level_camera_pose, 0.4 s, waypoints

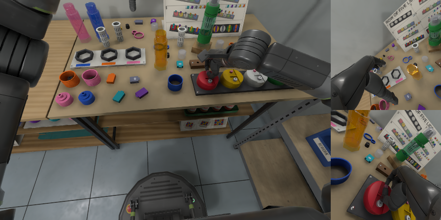R 178 394 404, -1 100 7, -10 -7 99, 1, tips 18 35 106, 19 57 107, 6 45 64, -10 42 57, -22 41 52. L -82 155 439, 0 100 0, 10 0 -99, 96, tips 15 12 123, 21 -106 124, 4 -106 125, -13 -107 122, -28 -104 102. Base. Camera 1233, 2 86 50, 100 -2 0
R544598351499600507490493599001t500500500i500500500m500500500r500500500l500500500 L479539360500600500510500401096t500500500i500500500m500500500r500500500l500500500 B500500500

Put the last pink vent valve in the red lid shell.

R545599351500600506490494599005t500497500i500503500m500500501
